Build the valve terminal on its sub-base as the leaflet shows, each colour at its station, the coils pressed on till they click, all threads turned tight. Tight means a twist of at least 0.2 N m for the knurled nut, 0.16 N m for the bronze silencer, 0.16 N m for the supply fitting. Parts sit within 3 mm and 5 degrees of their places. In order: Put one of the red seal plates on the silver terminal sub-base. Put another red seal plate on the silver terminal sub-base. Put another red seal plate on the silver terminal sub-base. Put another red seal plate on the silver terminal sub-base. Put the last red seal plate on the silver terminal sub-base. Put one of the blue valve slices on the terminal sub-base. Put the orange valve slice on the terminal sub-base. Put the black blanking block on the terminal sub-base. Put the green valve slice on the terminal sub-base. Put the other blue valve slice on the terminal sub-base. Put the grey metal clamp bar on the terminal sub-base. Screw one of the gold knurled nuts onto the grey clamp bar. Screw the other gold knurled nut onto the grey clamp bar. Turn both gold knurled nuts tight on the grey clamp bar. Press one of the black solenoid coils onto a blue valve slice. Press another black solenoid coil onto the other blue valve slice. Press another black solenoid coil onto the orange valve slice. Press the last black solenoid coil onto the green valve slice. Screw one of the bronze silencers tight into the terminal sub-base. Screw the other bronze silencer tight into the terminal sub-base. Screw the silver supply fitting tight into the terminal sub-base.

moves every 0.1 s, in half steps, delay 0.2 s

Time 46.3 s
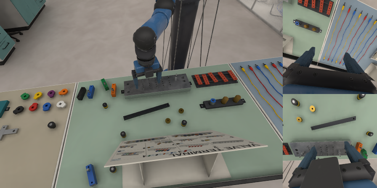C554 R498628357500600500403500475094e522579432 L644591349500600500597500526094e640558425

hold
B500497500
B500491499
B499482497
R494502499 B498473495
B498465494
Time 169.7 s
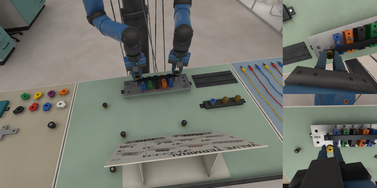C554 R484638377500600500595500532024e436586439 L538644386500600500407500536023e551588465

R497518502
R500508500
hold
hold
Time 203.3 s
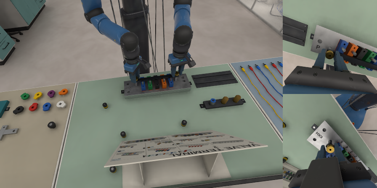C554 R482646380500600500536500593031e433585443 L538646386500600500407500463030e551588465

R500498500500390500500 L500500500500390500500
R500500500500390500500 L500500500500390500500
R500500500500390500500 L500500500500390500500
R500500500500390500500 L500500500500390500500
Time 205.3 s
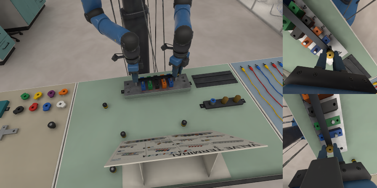C554 R482646380500600500501500400024e433585443 L538646386500600500574500567023e550588465

hold
R500498500500548500500 L497498500498546501500
R500496500500594500500 L497496500500594500500
R500494500500608500500 L497494500501610502500
R500494500500610500500 L500494500501612502500
R500494500500612500500 L500494500500612500500
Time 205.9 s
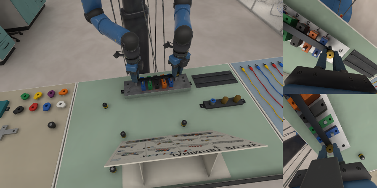C554 R482646380500600500466500406024e433585443 L538646386500600500592500539023e551589465

R499494498500612500500 L500494500498610501500
R499494498498610501500 L500494500498610501500
R499494498498610501500 L500494500500610500500
R499494498498612501500 L502494499500610500500
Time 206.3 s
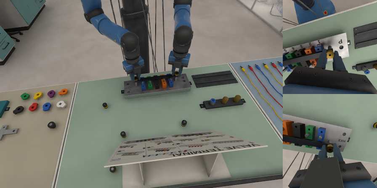C554 R482646381500600501407500462024e433585443 L538646386500600500590500457023e550589465

R499494498498610501500 L502494499500610500500
R499494498498610501500 L502494499499610498500
R499494498498612501500 L502494499499610498500
R499494498498612501500 L503494498500612500500
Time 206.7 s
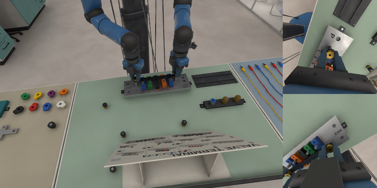C554 R482646381500600501410500544024e433585443 L537646386500600501528501404023e550588465

R499494498498610501500 L503494498498612501500
R500494500500612500500 L500494497498612501500
R500494500500612500500 L500494497497612500500
R500496500500612500500 L499496498498612501500
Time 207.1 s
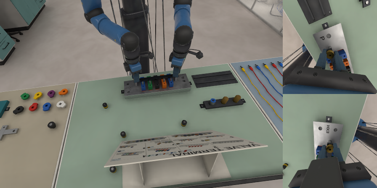C554 R482646380500600500472500596024e433585443 L538646386500600501448500415024e550588465

R500498500500606500500 L499496498500604500500
R499498498498574501500 L500498500500572500500
R499498498498538501500 L498498501500538500500
R500498500500516500500 L498498501500516500500
